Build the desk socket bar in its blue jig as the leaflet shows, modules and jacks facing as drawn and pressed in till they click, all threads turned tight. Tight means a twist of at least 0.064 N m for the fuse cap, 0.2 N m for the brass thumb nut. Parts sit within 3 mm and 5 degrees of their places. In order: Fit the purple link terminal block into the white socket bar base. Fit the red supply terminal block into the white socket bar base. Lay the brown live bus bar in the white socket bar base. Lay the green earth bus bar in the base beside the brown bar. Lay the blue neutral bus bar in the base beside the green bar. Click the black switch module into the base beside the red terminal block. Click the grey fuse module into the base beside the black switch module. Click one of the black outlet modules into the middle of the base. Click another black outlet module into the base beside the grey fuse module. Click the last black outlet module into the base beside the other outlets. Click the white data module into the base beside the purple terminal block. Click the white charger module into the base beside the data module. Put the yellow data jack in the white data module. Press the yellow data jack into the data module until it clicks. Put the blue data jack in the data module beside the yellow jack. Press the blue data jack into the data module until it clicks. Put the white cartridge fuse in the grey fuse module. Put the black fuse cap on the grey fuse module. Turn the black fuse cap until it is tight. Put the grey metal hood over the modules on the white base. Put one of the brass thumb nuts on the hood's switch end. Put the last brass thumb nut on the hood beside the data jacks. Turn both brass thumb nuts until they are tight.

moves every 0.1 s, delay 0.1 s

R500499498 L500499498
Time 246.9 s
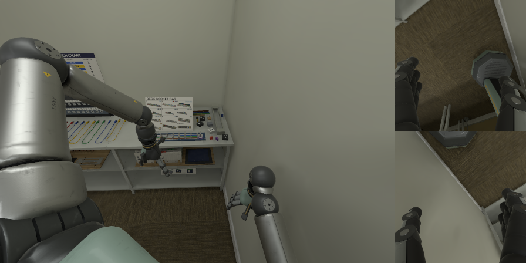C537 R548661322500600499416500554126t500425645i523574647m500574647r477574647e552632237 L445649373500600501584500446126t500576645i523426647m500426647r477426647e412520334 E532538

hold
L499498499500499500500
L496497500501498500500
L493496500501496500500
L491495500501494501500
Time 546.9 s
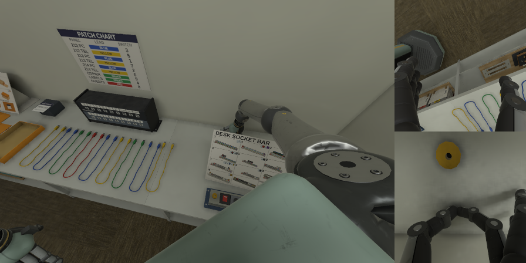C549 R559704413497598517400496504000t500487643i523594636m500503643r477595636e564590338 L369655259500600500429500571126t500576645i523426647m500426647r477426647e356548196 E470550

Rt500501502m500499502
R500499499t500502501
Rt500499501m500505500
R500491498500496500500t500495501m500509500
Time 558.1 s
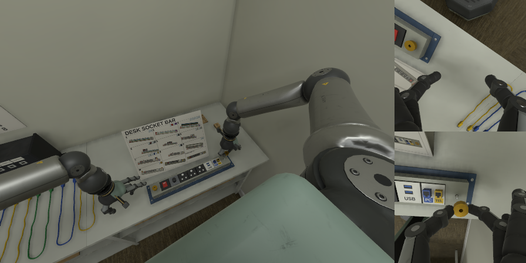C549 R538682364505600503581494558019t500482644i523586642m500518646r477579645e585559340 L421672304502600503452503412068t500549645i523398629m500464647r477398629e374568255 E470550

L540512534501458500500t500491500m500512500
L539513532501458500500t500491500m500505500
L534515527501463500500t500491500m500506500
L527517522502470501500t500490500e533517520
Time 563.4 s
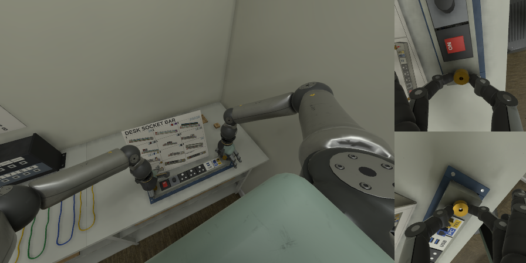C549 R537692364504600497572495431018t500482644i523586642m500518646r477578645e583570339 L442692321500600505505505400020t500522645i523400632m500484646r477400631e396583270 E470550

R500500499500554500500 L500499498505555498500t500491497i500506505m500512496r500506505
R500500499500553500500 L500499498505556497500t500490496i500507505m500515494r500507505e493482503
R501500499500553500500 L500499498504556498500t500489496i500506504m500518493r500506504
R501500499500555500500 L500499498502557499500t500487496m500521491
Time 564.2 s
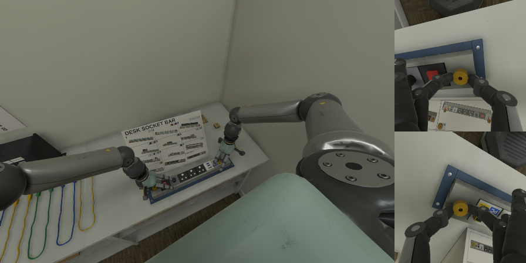C550 R537692364496600496427494432018t500482644i523586642m500518646r477578645e590575333 L442692321512599500401512506019t500520644i523413641m500483646r477413641e399569278 E470550

R500500497500554500500 L500499496502556504500i500501501r500501501e516501509
R500500497500554500500 L499499496502556504500i500503501r500503501e514501507
R500500497500553500500 L498499496502555502500e511501506
R500500497500554500500 L498499496502556501500i500500499r500500499e509500505
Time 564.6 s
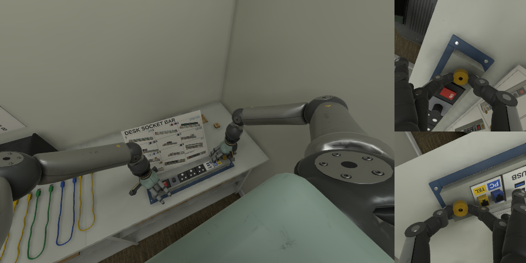C550 R537692364495600500400495507018t500481644i523586642m500517646r477578645e592576331 L442691321504600495438507578019t500521644i523416643m500483646r477416643e404569281 E470550

R499500497500553500500 L497499497501556501500t500486495i500502501m500522490r500502501e508501503
R499500497500554500500 L496499497501557500500i500504502r500504502e506501503
R499500497500554500500 L496499498501556500500e505501502
R498500497500554500500 L496499498501556500500e503502501
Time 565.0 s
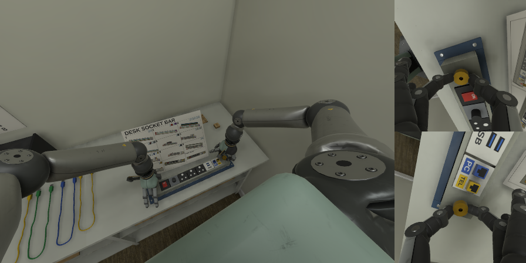C549 R538692364497600504445495583018t500481645i523586642m500517646r477578645e593579329 L442692320499600495529505596019t500521644i523420644m500484646r477420644e406569282 E470550

R498500498500553500500 L496499499501555500500e501504500
R498500498500550500500 L496499499501556500500e496510496
R498500498500531500500 L497499500501556501500e496510495
R499500498501512500500 L497499499501557500500e497505497
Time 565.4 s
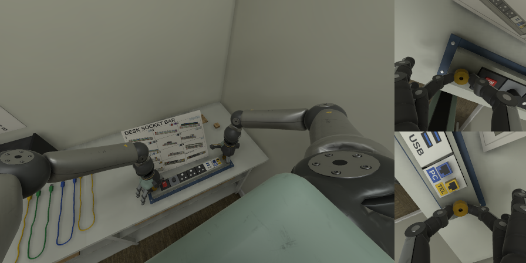C549 R537692364500600505506495600018t500481645i523586642m500517646r477578645e592581329 L441691320496600497586505551019t500521644i523421645m500484646r477421645e405571281 E470550

L498499500501556500500e498499499
L498499500501552500500
L499499500501532500500
L499499500500511500500
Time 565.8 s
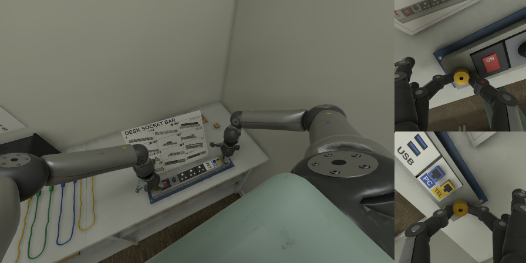C549 R538692364501600506511494599018t500481645i523586642m500517646r477578645e592581329 L441692321495600501597505476019t500521644i523421645m500485646r477421645e405569281 E470550

Rm500477490 Lt500487495i500501500m500517493r500501500
Lt500492498i500502500m500510497r500502500
R500499499500500500500 Lt500494498m500507498
hold
Lt500493498i500499500m500508497r500499500
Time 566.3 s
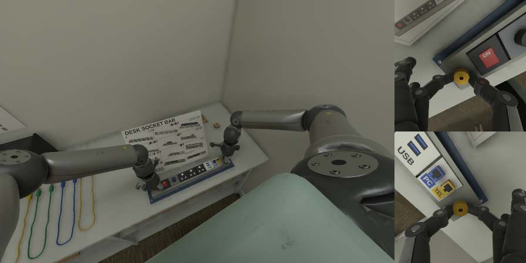C549 R538692364501600505511495599018t500481645i523586642m500517646r477578645e593581329 L441692321495600501596505472021t500522645i523422645m500484646r477422645e405569282 E470550

hold
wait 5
R499499499500498500500t500510497m500485494 L500499499501499500500t500495498m500505498
R499499499500496500500t500502499m500496499 L500499499501497500500t500499500m500501500
R499498499500494500500t500499500m500501500 L500498499500494500500t500501500m500499500
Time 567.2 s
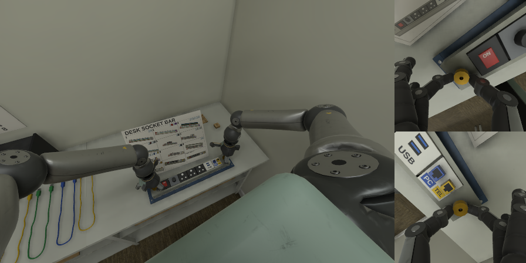C549 R538692364500600505507495600020t500480645i523586642m500518646r477578645e592581329 L441691321495600502597506475022t500523645i523422645m500483646r477422645e405569281 E470550

R499497499500490500500 L500496499500489500500
R499494500500472500500t500499500 L501495499500472500500t500501500m500499500
R499491500500454500500m500500499 L501494498500455500500t500501500
R500492500501445500500t500498500i500501499m500502500r500502499 L501496497500445500500t500502500m500498500
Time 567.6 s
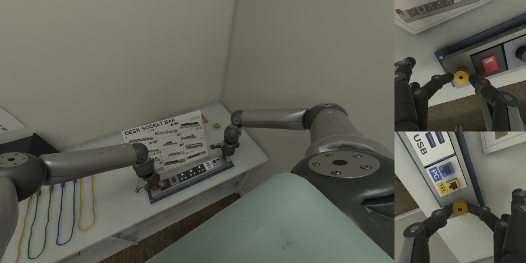C550 R537690364498600505458495591023t500478645i523586642m500519646r477578645e593579329 L441689321495600499597505525024t500524645i523422645m500482646r477422645e404572280 E470550

R499496499501444501500t500498499 L500498498500444500500t500501500i500495498m500497500r500495498
R499499497500444500500i500505496r500508496e497494505 L500499498499444500500i500486493m500496500r500487493
R500499499500444500500t500498500i500510493r500515492 L500499499499445500500i500481489r500484491
R500499499500444500500i500512491m500501500r500515491 L500500499500444501500i500483489r500485491
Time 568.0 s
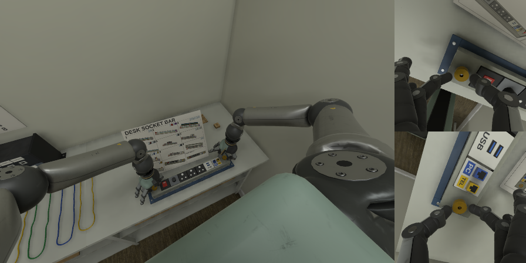C549 R537689364495600502408494538027t500477644i523590639m500521646r477585641e594576330 L442689321497600496555505584029t500525645i523411640m500478646r477412640e402579276 E470550

R500499498500444500500i500511492r500513492 L500500498500444501500i500489491r500487491
R500499498500444500500i500507494r500510492 L500499498500444500500i500495496m500499500r500491493
R500499498500444500500i500504496m500501500r500508494 L500499499500444500500i500496496r500494495
R499499498500444500500e490495508 L500500499499444500500
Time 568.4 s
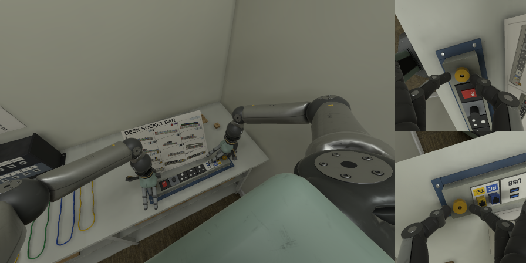C549 R537689364495600497410494456028t500476645i523600632m500522646r477599632e592575332 L442689321501600495473505596030t500525645i523402633m500477647r477399631e400586271 E470550

R500498499501444500500m500501501r500503497 L500500499499444500500r500498498
R500498499501444500500i500502498r500501499 L499499499500444501500
R500499498500445500500i500505496r500501499 L500499499500445501500
R500499499500444500500 L500499499500444500500r500498498e497509492
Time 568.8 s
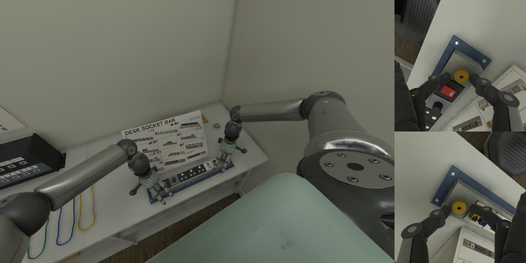C549 R537689364499600494484494402030t500476645i523598633m500523647r477602629e589573335 L442689321505600498406505533030t500525645i523403634m500477647r477400631e399593266 E470550

R500499499500444500500 L499499499500444500500e496504494
R500499499500444500500 L500499499500444500500i500496496
R500499499501444500500i500502498e490494507 L500499500500444500500
R500499498501444500500 L499500499500444500500
